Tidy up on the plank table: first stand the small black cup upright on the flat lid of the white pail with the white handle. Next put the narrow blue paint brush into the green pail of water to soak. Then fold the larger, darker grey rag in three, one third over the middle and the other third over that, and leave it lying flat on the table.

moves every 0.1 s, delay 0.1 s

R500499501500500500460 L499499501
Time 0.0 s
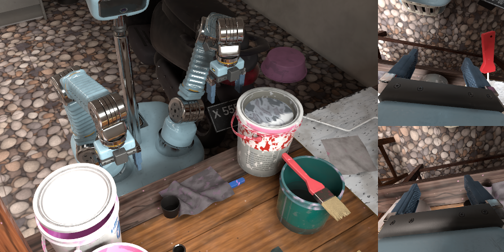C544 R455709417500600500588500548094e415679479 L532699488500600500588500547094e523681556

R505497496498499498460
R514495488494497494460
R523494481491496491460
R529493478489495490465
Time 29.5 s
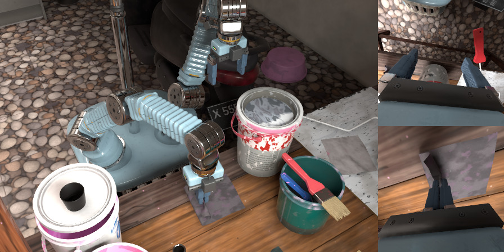C544 R512722404499600500594501535006e459683460 L532681488500600500588500547094e523663556

hold
hold
hold
hold
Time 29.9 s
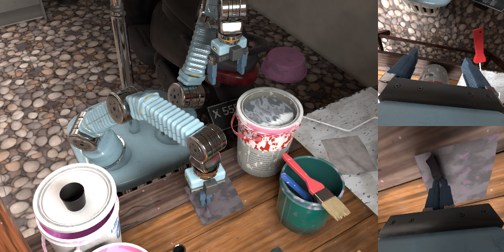C544 R512724404500600500594500535006e459683461 L532681488500600500588500547094e523663556

R499498500500500500518
hold
hold
hold
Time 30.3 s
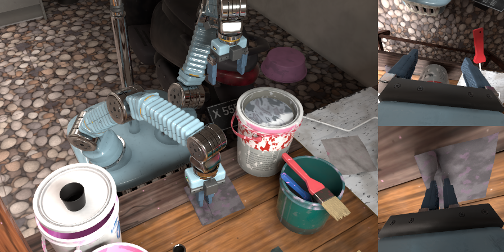C544 R512724404500600500594500535022e459683461 L532681488500600500588500547094e523663556

R503499503
R511499506
R518498509
R521498509
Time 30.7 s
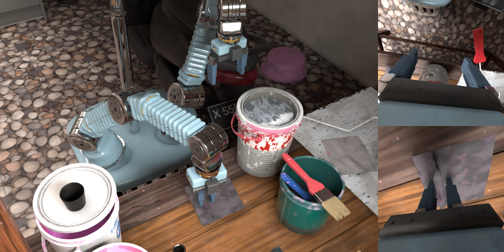C544 R514724405500600500594500535024e460684461 L532681488500600500588500547094e523663556

R523498510497500498497
R524497509492502497500
R525494510488503495500
R525494508486503494500
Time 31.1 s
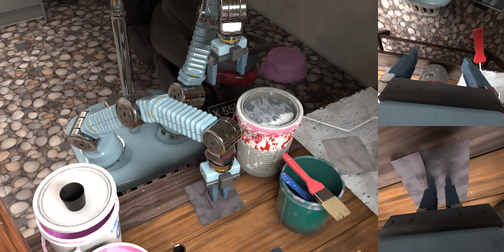C544 R524723409501600495594500534021e465687462 L532681488500600500588500547094e523663556

R519495506489502495500
R510496503494501497500
R502498501498501499500
hold
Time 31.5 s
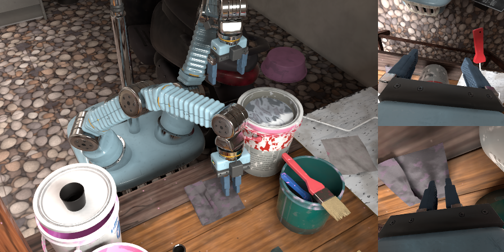C544 R532722411507598481595500531021e466685470 L532681488500600500588500547094e523663556

R498498501
hold
hold
hold
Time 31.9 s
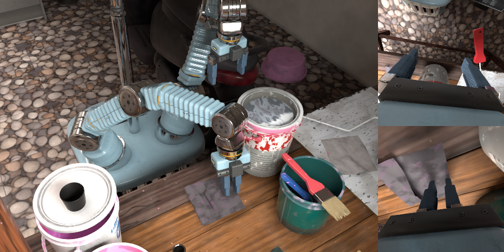C544 R532722411507598480595500531021e466684470 L532681488500600500588500547094e523663556

hold
hold
hold
hold
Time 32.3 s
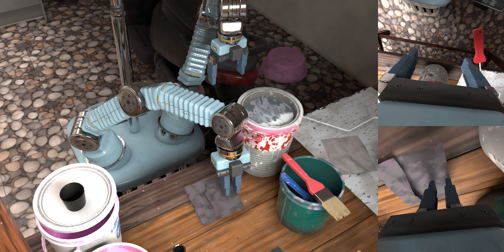C544 R532722411507598480595500531021e466684470 L532681488500600500588500547094e523663556

hold
hold
hold
R499499500501499500500
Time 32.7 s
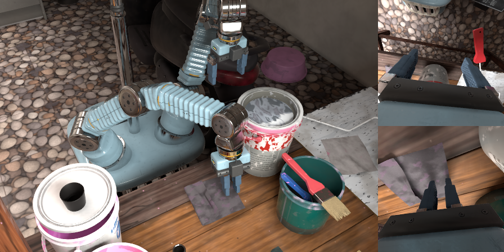C544 R532722411507598480595500531021e466684470 L532681488500600500588500547094e523663556

R499502501503499501500
R499504501504499501500
R499505501503499501500
R499504501502499501500
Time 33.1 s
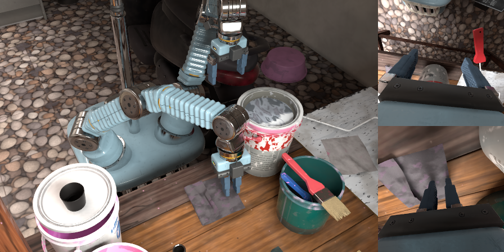C544 R532723411506598483595500532021e467686468 L532681488500600500588500547094e523663556

R499504501
R499504501
R499504501500500500497
R499498500
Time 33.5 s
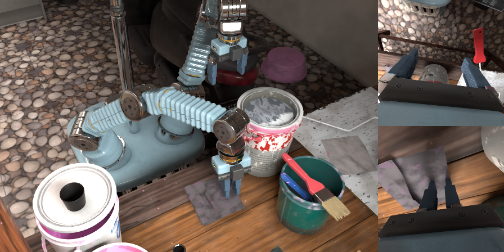C544 R532725412505599485594500533021e467686468 L532681488500600500588500547094e523663556

hold
hold
hold
hold
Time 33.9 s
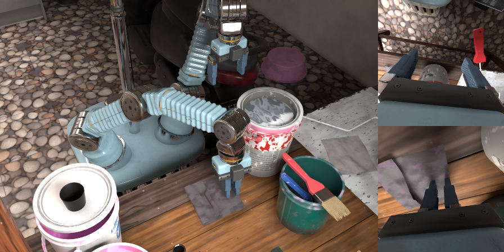C544 R532725412505599485594500533018e468687467 L532681488500600500588500547094e523663556

hold
R499499501500500500497
hold
R499499500500500500497
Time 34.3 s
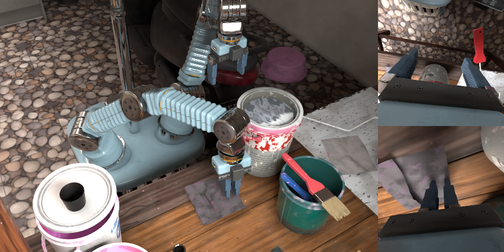C544 R532725412505599485594500533015e468687467 L532681488500600500588500547094e523663556

hold
R499498500500500499497
hold
R499499501500500500497
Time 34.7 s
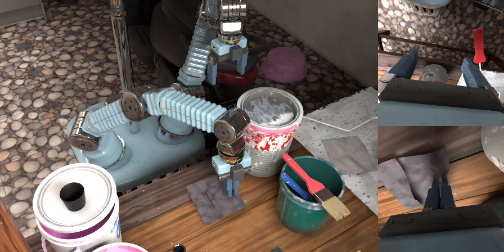C544 R532725412505599485594500533007e468687467 L532681488500600500588500547094e523663556

hold
hold
hold
R496493499
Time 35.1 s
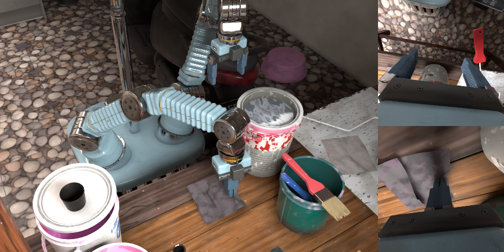C544 R532725412505599485594500533002e468687467 L532681488500600500588500547094e523663556

R491482497
R482474493
R473473489
R466483485
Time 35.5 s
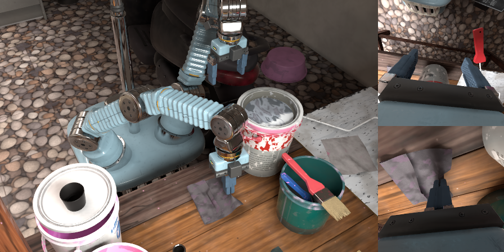C544 R529719410505599485594500533002e466686466 L532681488500600500588500547094e523663556

R463498484
R468512487
R477520492
R487518496
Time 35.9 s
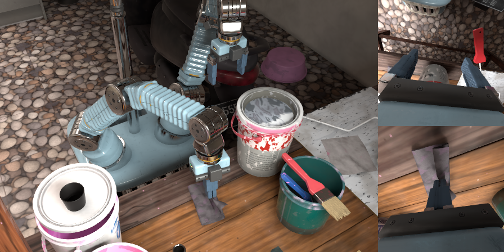C544 R516718404505599486594500533002e456678467 L532681488500600500588500547094e523663556

hold
R498501500
R499498500
hold
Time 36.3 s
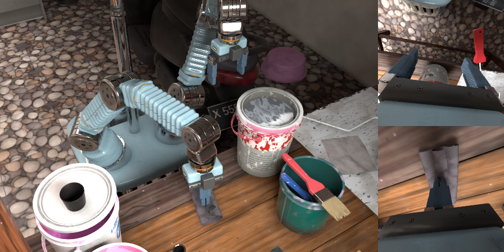C544 R513723403505599486594500533002e454676468 L532681488500600500588500547094e523663556

hold
hold
R499498501500500500522
hold
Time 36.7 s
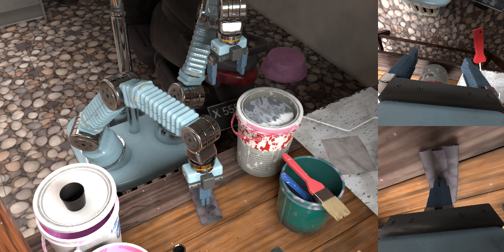C544 R512723403505599485594500533002e454676468 L532681488500600500588500547094e523663556

hold
R499499500
hold
R493499497
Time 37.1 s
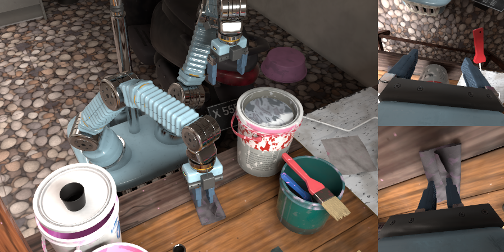C544 R512723403505599485594500533024e454676468 L532681488500600500588500547094e523663556

R485498494
R478497491
R475497491499500499540
R473485497499500499540
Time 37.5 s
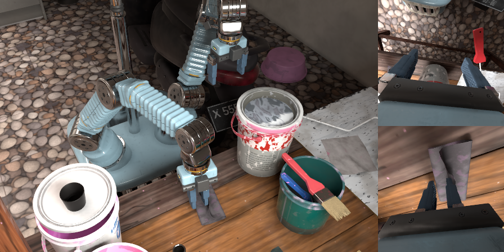C544 R508723401505599485594500533024e451674468 L532681488500600500588500547094e523663556

R471468507499499500540
R470459518497497499540
R470460527494494497540e457477528
R471463533491492496500
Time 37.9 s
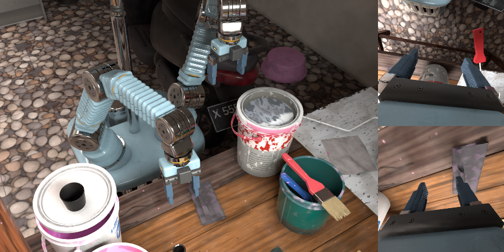C544 R497713403506598483594500534068e440668472 L532681488500600500588500547094e523663556

R472465536491491496500
R476469532492492497500
R480474526493494497500
R487483516
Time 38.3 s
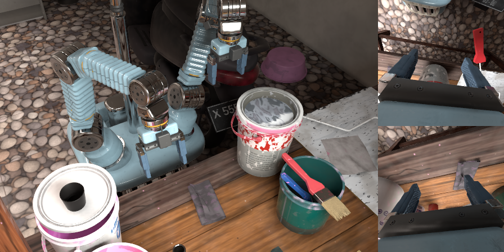C544 R486699416515595473589499545094e417661482 L532681488500600500588500547094e523663556

R494492508
R499498502500499501500
hold
R499498501500500500500
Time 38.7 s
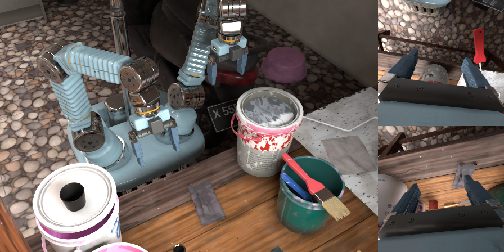C544 R483695420517594470588500548094e410660483 L532681488500600500588500547094e523663556

hold
hold
hold
hold
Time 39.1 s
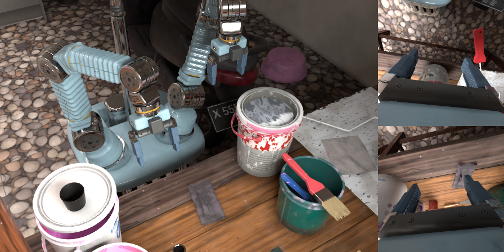C544 R483695420517594470588500548094e410660483 L532681488500600500588500547094e523663556

hold
hold
hold
hold
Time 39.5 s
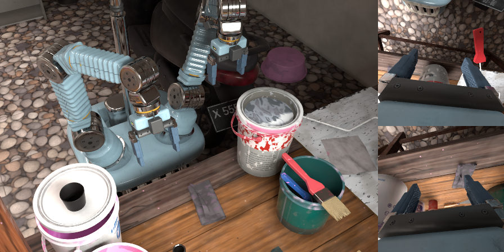C544 R483695420517594470588500548094e410660483 L532681488500600500588500547094e523663556

hold
hold
hold
hold
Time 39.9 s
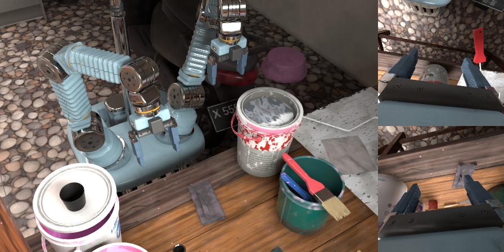C544 R483695420517594470588500548094e410660483 L532681488500600500588500547094e523663556

hold
hold
hold
hold
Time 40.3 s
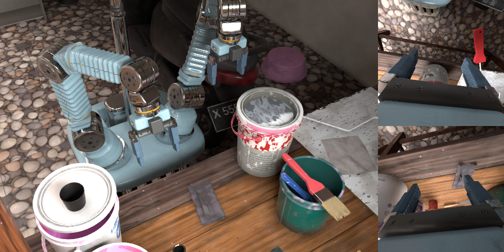C544 R483695420517594470588500548094e410660483 L532681488500600500588500547094e523663556

hold
hold
hold
hold
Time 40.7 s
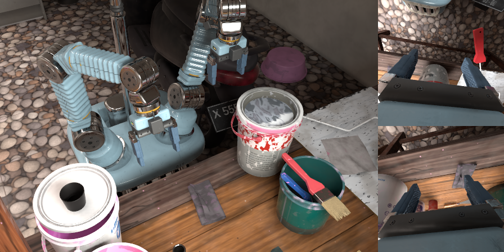C544 R483695420517594470588500548094e410660483 L532681488500600500588500547094e523663556

hold
hold
hold
hold
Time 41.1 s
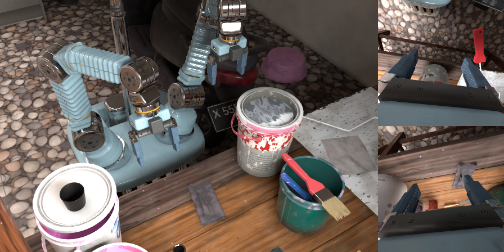C544 R483695420517594470588500548094e410660483 L532681488500600500588500547094e523663556

hold
hold
hold
hold
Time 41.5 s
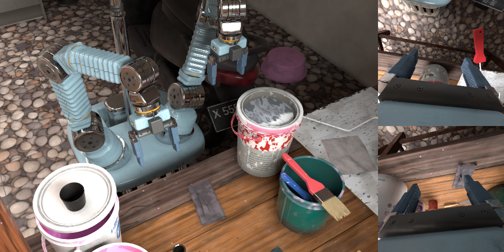C544 R483695420517594470588500548094e410660483 L532681488500600500588500547094e523663556

hold
hold
hold
hold
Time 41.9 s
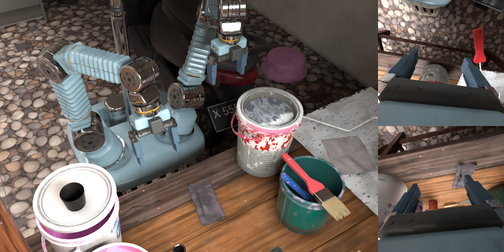C544 R483695420517594470588500548094e410660483 L532681488500600500588500547094e523663556

hold
hold
hold
hold
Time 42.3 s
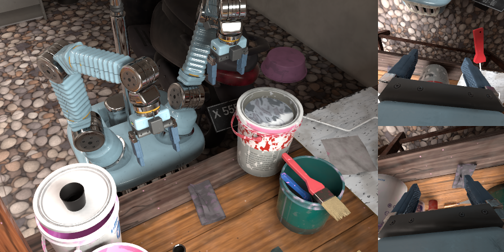C544 R483695420517594470588500548094e410660483 L532681488500600500588500547094e523663556

hold
hold
hold
hold
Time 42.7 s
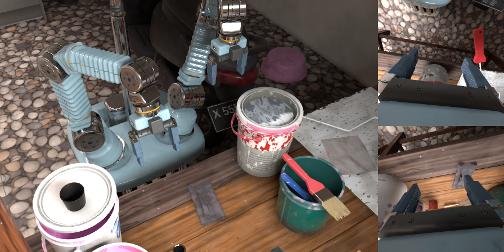C544 R483695420517594470588500548094e410660483 L532681488500600500588500547094e523663556

hold
hold
hold
hold
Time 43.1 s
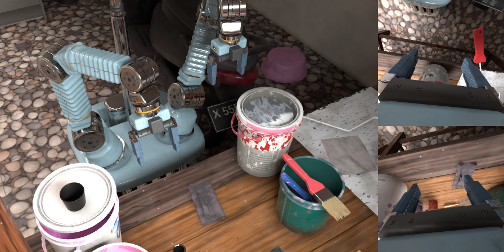C544 R483695420517594470588500548094e410660483 L532681488500600500588500547094e523663556

hold
hold
hold
hold
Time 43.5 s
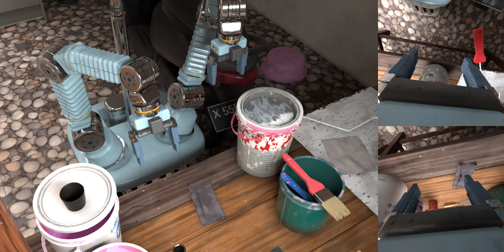C544 R483695420517594470588500548094e410660483 L532681488500600500588500547094e523663556

hold
hold
hold
hold
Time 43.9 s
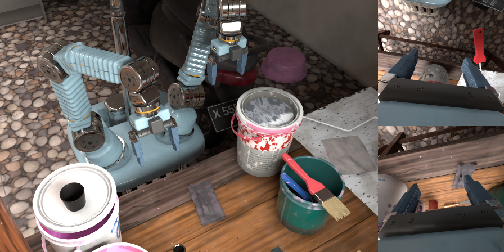C544 R483695420517594470588500548094e410660483 L532681488500600500588500547094e523663556

hold
hold
hold
hold
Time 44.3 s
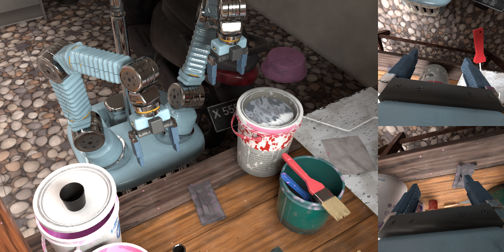C544 R483695420517594470588500548094e410660483 L532681488500600500588500547094e523663556

hold
hold
hold
hold
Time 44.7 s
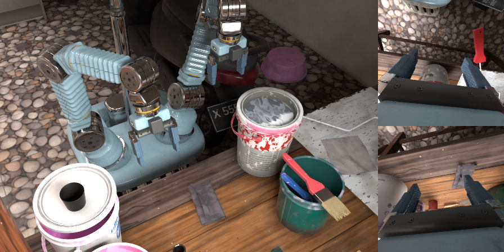C544 R483695420517594470588500548094e410660483 L532681488500600500588500547094e523663556

hold
hold
hold
hold
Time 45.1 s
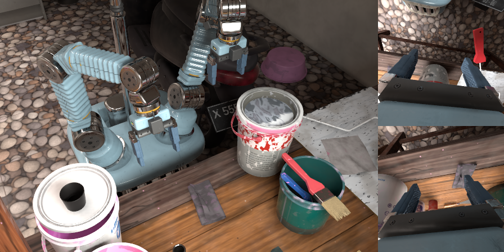C544 R483695420517594470588500548094e410660483 L532681488500600500588500547094e523663556

done
